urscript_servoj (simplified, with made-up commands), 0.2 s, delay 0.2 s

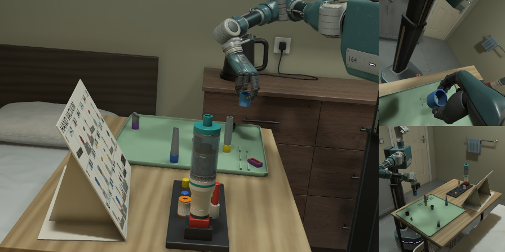R joints 82 103 -98 122 121 -72 -90, 268 -320 184, 0 -1 -100, -16 99 -1, 37, tips 15 21 125, 24 73 125, 7 73 125, -10 41 66, -21 39 59. Torso joints 757. Base. Camera 1276 1102 615, -47 -83 -31, -88 47 7
servoj([1.4360, 1.8026, -1.7139, 2.1354, 2.1033, -1.2648, -1.5706])
rq_move(157)
set_thumb([0.015, 0.021, 0.125])
set_index([0.024, 0.073, 0.125])
set_middle([0.007, 0.073, 0.125])
set_ring([-0.010, 0.041, 0.066])
set_little([-0.021, 0.039, 0.059])
set_torso([0.757])
set_base([0.000, 0.000, 0.0000])

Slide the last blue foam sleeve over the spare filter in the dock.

servoj([1.4447, 1.5716, -1.6413, 2.1542, 2.0297, -1.0447, -1.0994])
rq_move(159)
set_index([0.024, 0.072, 0.125])
set_little([-0.021, 0.040, 0.059])
set_base([0.000, 0.000, 0.0003])
